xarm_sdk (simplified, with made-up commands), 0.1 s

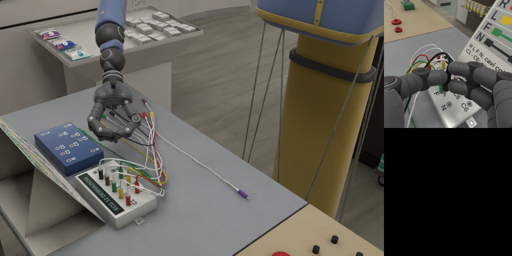R 765 -198 161, 57 68 -46, 76 -65 0, 1, tips 0 -13 159, 15 10 161, -15 11 160. Base. Camera 1383 606 836, -64 -55 -54, -67 75 3
arm.set_servo_cartesian([764.8, -197.8, 160.7, -179.5, -62.5, 49.2])
arm.set_gripper_position(6)
arm.move_thumb(0.0, -13.2, 159.2)
arm.move_index(15.2, 9.7, 160.5)
arm.move_middle(-15.2, 11.0, 160.2)
base.move(0.0, 0.0, 0.0)

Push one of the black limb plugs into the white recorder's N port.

arm.set_servo_cartesian([772.0, -206.7, 143.6, -179.6, -73.2, 39.3])
arm.set_gripper_position(0)
arm.move_thumb(0.0, 2.3, 148.7)
arm.move_index(15.2, -3.3, 152.5)
arm.move_middle(-15.2, -1.3, 153.7)
base.move(-0.1, 0.0, 0.0)
